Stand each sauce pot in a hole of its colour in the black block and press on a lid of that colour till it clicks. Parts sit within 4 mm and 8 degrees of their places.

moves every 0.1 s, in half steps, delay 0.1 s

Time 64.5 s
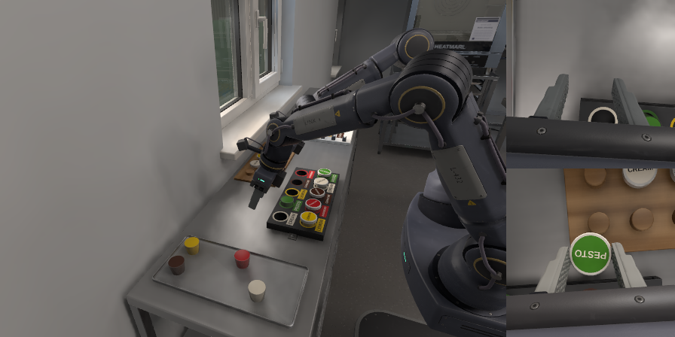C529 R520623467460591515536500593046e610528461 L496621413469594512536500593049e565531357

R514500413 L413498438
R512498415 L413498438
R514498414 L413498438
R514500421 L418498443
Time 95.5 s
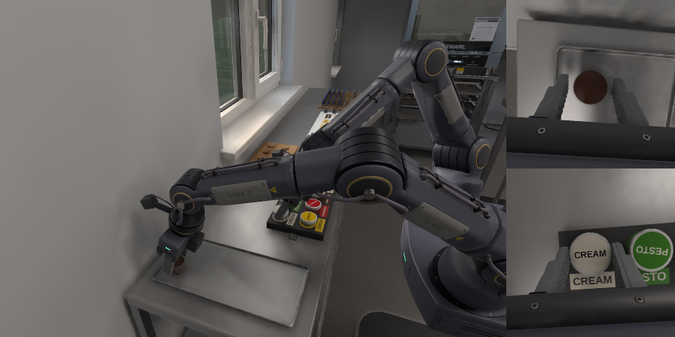C529 R519631417461591515536500593047e601532432 L453633373468594512536500593049e544554345

R502500501
hold
R502500501500500500508 L502498501500500500487
hold
hold
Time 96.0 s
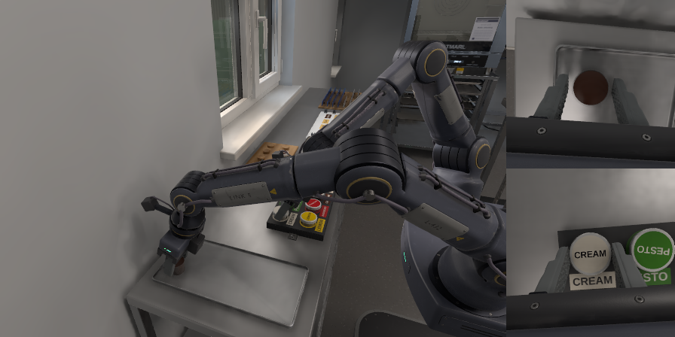C529 R519631417461591515536500593050e601532432 L453633373468594512536500593049e544554345

L502496501
hold
hold
R502486501 L502484501
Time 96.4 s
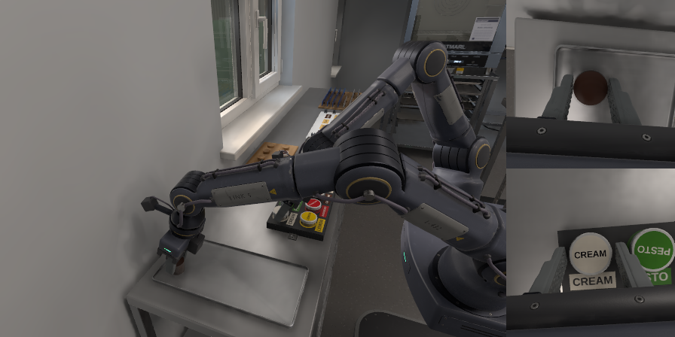C529 R519631417461591515536500593055e601532432 L453633373468594512536500593038e544554345

R502466501 L502460501500500500497
R503456510 L506446505
R505460525 L511446509500500500497
R506474548 L524456524
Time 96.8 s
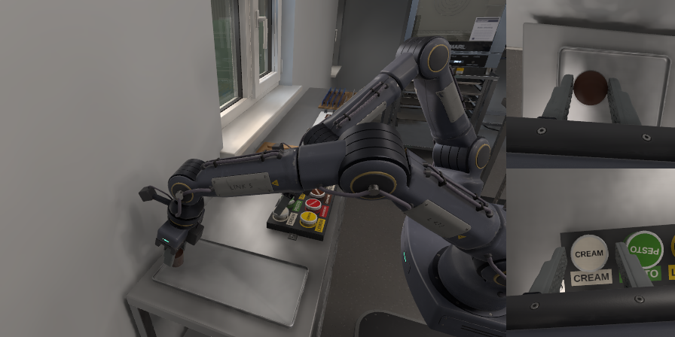C529 R519624419461591515536500593055e604529435 L454624373468594512536500593038e546550345

R509488566 L543474546e523470506
R511496580 L561486565
R511498586 L571492577
R510500591 L576496582
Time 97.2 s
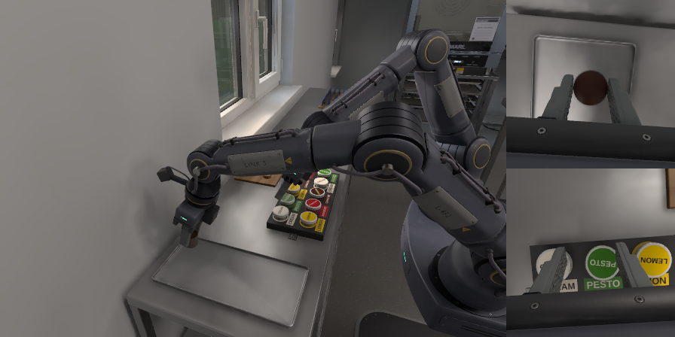C529 R521623435461591515536500593055e607527445 L466620386468594512536500593038e553542348

R510500591 L576498582
R512498590 L576500582
R512498588 L576500580
R512498590 L576498582
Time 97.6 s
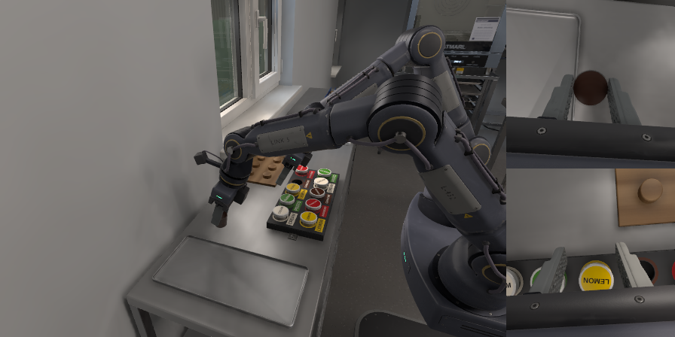C529 R522623455461591515536500593055e611526455 L482621404468594512536500593038e560535355

R512498588 L576498580
R512500590 L576498582
R511498593 L579498583
R510498591 L579500583
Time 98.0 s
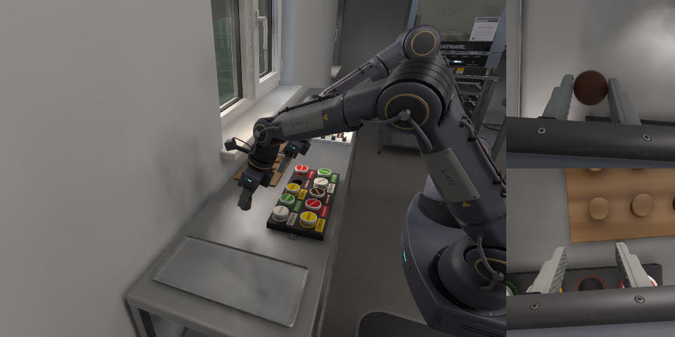C529 R524623472461591515536500593055e613527463 L496621419468594512536500593038e565533361

R509498587 L576500580
R510498591 L578498581
R512498588 L574498580
R512498588 L576498582
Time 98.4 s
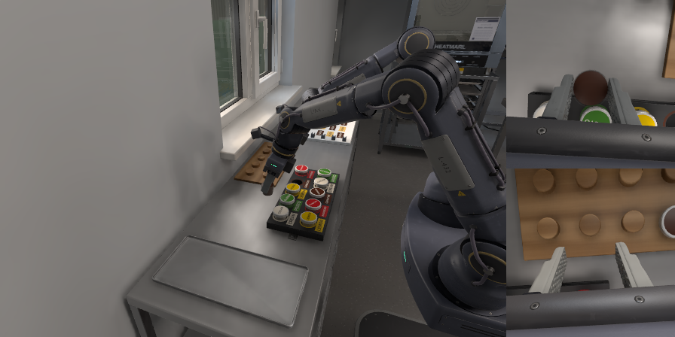C529 R526623494461591515536500593055e617530475 L514621439468594512536500593038e573531374

R512500588 L576498580
R509500587 L575498578
R509498581 L570500573
R508498569 L560500563
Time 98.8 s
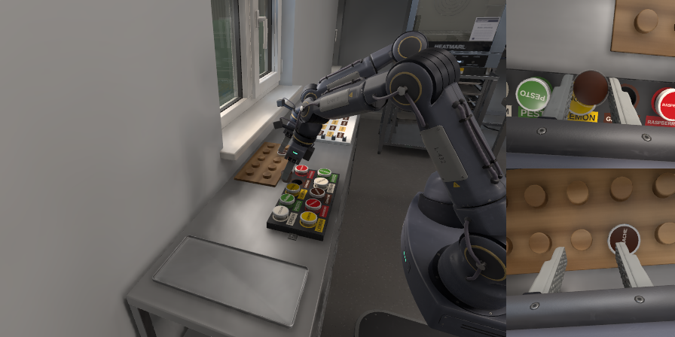C529 R528623511461591515536500593055e618532481 L528621454468594512536501593038e578532383

R507498552 L545498547
R503498532 L531498528
R503496512 L514498511
R502498499
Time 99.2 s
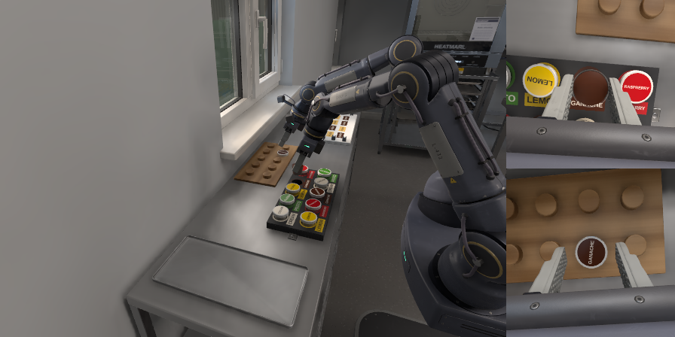C529 R529623521461591515536500593055e618536486 L536621464468594512536501593038e582533390

hold
hold
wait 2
R501498496 L501498496
R500496494
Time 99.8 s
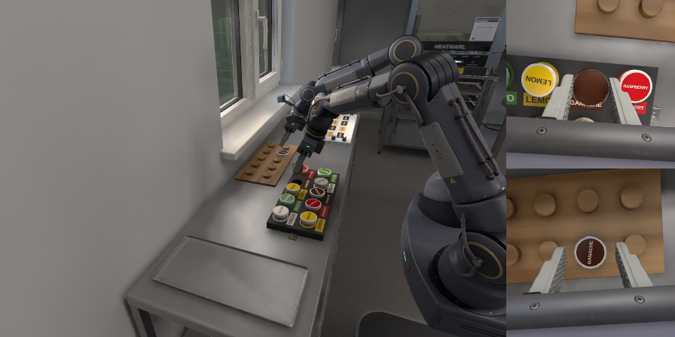C529 R529623521461591515536500593055e618536486 L536621464468594512536500593038e582534390

hold
R501498498 L501498496
hold
R501502498 L501502498
R501524498 L501524496
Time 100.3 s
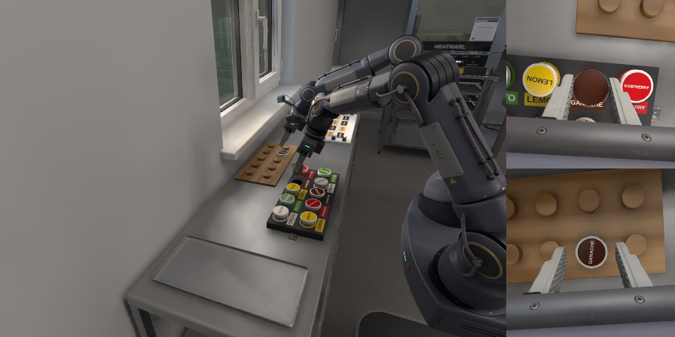C529 R529623521461591515536500593055e618536486 L536621463468594512536500593038e582533390

R503550497 L503548495
R501554498 L501550496
R501542498 L501540498
R501526496 L501526496
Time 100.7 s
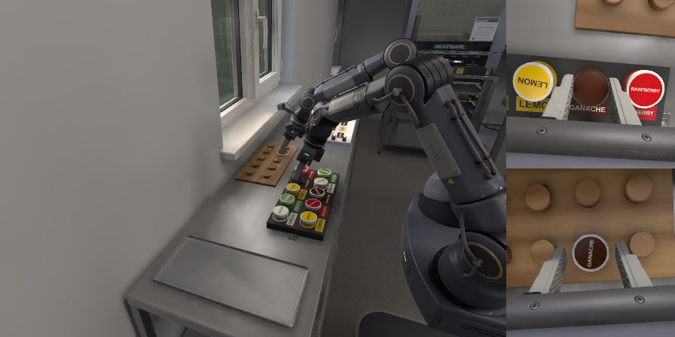C529 R529631521461591515536500593055e616538488 L536629463468594512536501593038e582536393

R501514498 L501516498
R501506498 L501506498
hold
hold
